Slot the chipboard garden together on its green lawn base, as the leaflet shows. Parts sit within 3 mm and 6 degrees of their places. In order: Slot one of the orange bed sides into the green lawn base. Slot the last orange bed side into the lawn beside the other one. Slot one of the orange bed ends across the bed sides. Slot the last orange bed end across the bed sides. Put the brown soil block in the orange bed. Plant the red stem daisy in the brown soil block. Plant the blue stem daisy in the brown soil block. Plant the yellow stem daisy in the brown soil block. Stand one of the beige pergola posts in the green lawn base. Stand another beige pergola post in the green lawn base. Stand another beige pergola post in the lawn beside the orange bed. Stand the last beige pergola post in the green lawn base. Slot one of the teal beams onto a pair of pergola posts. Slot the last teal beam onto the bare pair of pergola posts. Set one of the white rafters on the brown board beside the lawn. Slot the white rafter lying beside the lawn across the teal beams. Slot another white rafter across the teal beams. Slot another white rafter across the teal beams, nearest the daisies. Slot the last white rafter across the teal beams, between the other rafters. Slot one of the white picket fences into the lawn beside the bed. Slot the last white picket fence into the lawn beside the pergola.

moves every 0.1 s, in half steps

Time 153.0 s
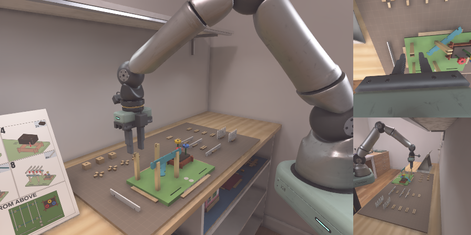C516 R469575405501600497563501578032e541468382

R500530500499500498500
R502532499
R500528500
R502514499
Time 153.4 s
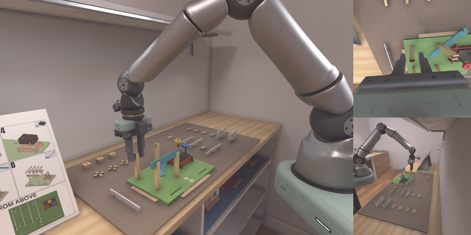C516 R469581405502600497563501578032e538470383

hold
hold
R500500500500500500468
hold
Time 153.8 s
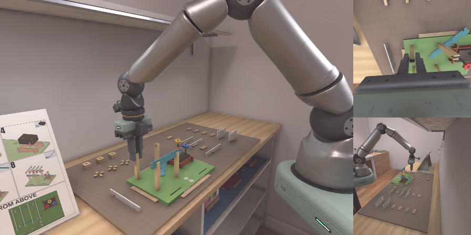C516 R469581405502600497563501578012e538470382

hold
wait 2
R499500498501500502500
R500500497504500502500
R502500496505500503500
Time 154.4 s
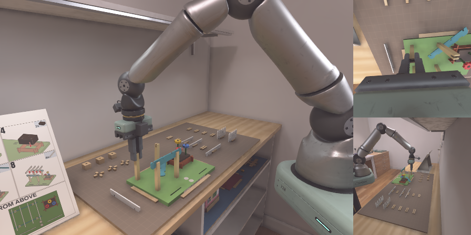C516 R469581405501600499563500578012e538470382

hold
R502504499501500502500
R500506500
hold
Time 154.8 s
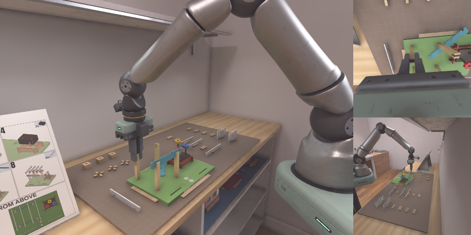C516 R470581404500600500563500578012e539469381

R500506500
hold
hold
R500500500
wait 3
R500500500500500500517
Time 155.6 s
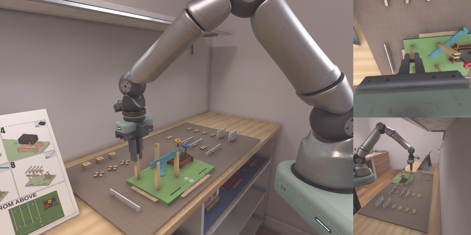C516 R469581404500600500563500578014e539469381

hold
hold
hold
R500496500
R500488500
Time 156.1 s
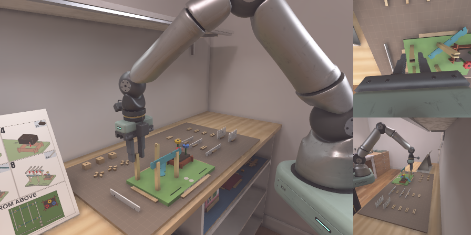C516 R470580404500600500563500578029e539469381

R500478500
R501464502
R509460511
R522470528496500501500
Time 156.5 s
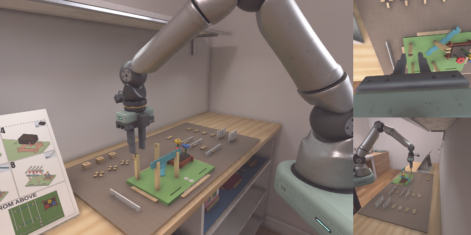C516 R471573406500600500563500578029e543466381

R536484548493500501500
R546492565491500502500
R549498568491500502500
R543504561494500502500
